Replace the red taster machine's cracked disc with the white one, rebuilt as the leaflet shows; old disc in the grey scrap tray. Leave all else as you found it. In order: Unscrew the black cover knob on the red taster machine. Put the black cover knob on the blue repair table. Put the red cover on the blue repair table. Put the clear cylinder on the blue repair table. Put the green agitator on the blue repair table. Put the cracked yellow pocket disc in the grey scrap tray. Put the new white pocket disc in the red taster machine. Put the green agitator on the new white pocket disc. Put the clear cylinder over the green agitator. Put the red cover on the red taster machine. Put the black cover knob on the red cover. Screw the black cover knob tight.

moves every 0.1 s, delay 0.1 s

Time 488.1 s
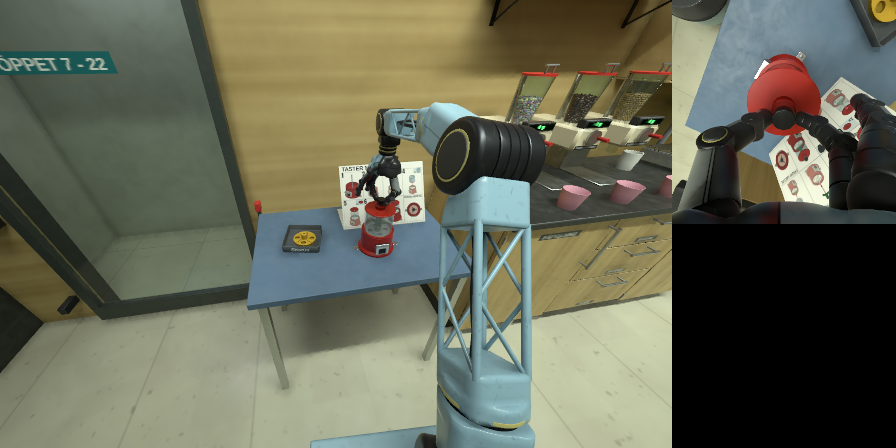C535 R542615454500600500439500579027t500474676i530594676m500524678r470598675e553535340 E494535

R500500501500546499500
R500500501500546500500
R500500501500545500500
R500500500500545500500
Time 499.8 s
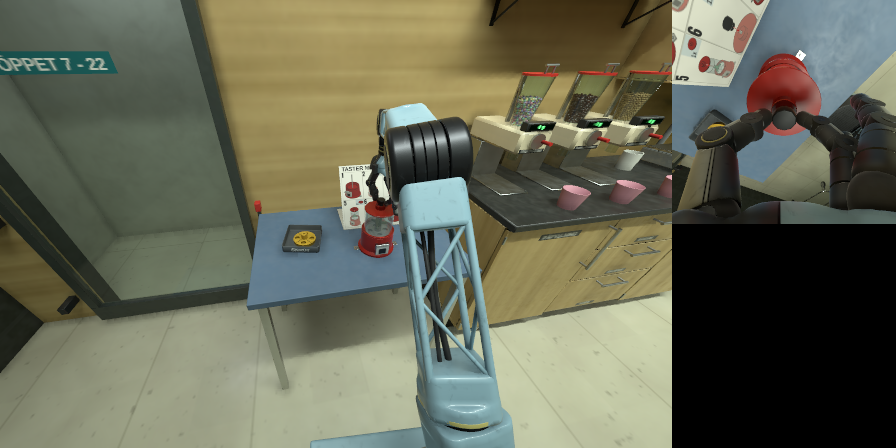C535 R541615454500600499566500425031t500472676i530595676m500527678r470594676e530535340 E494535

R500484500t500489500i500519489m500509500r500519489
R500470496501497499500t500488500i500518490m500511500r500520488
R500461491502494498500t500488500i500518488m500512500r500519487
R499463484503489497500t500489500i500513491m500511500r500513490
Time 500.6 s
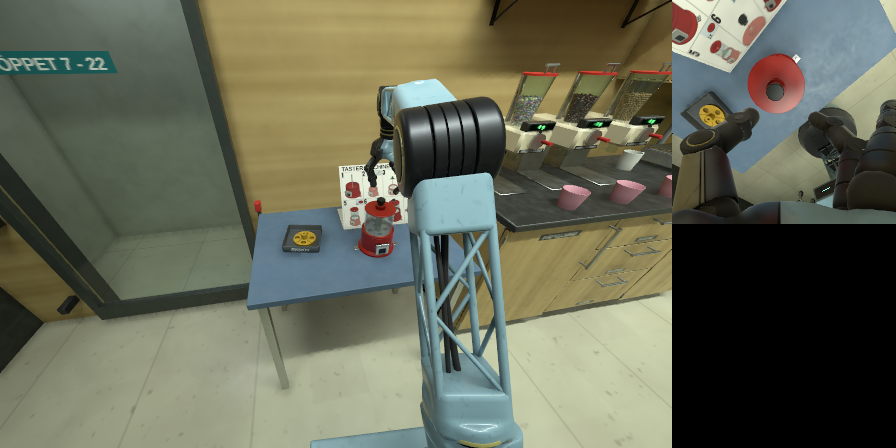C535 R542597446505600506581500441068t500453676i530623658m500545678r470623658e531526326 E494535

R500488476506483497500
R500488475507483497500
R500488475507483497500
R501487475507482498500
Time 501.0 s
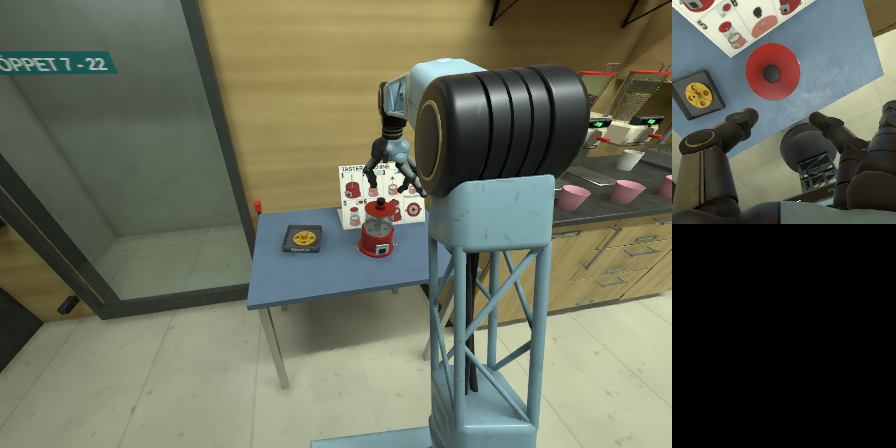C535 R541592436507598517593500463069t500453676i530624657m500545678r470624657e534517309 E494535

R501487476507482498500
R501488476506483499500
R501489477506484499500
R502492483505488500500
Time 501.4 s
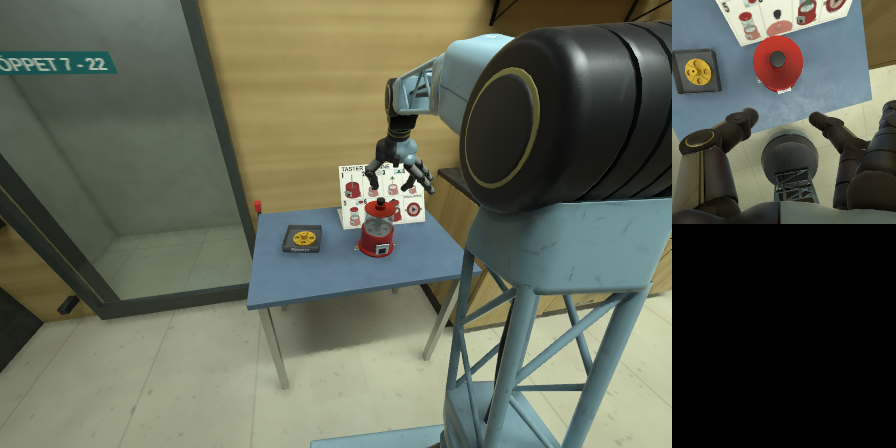C535 R541587426504596529599499488069t500453676i530624657m500545678r470624657e539511292 E494535

R501494488503492500500
R499497495501496500500
hold
R500500500
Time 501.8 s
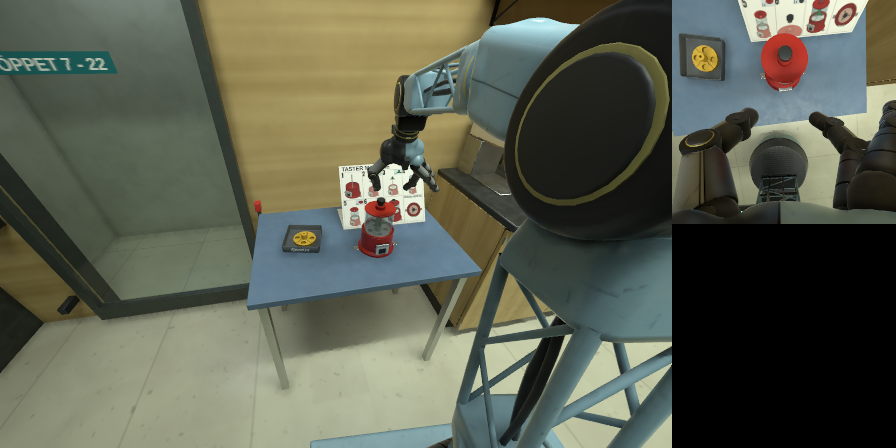C535 R542585421501594534600499501069t500453676i530624657m500545678r470624657e541509283 E494535

hold
hold
hold
hold
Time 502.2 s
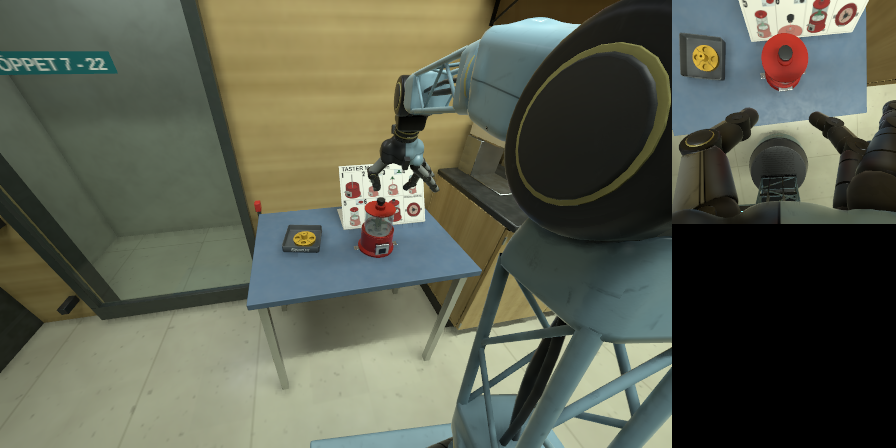C535 R542585421500594534600499501069t500453676i530624657m500545678r470624657e541509283 E494535

hold
hold
hold
hold
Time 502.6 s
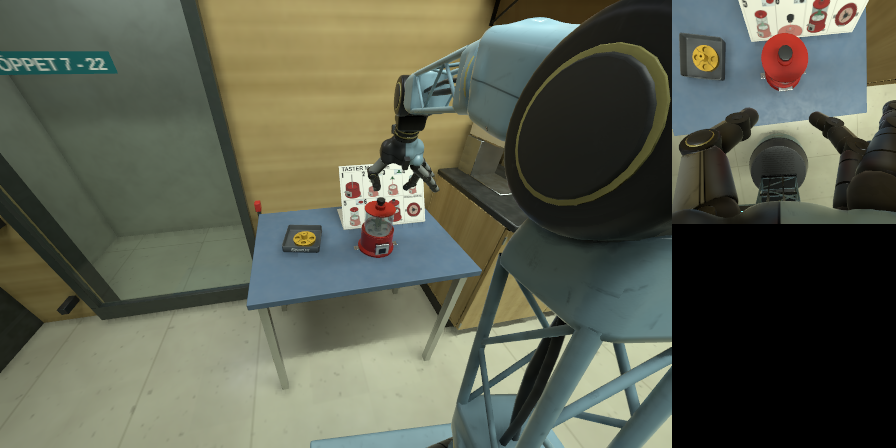C535 R542585421500594534600499501069t500453676i530624657m500545678r470624657e541509283 E494535

done
